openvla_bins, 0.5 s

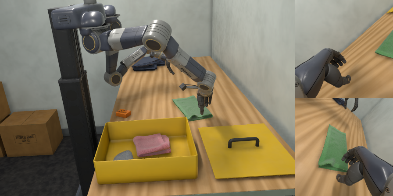R 267 52 1344, 10 87 48, 10 -49 87, 46, tips 15 17 124, 21 77 125, 4 77 125, -13 77 122, -27 80 110. L 190 -171 1729, 41 87 28, -89 31 33, 40, tips 14 -19 124, 21 -75 125, 4 -74 125, -13 -75 122, -28 -77 109. Base. Camera 639, -8 -92 -38

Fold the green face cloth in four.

125 132 143 120 82 110 122 128 128 128 128 128 128 128 128 128 128 128 128 128 128 128 122 114 148 128 130 129 107 128 128 128 128 128 128 128 128 128 128 128 128 128 128 128 128 128 128
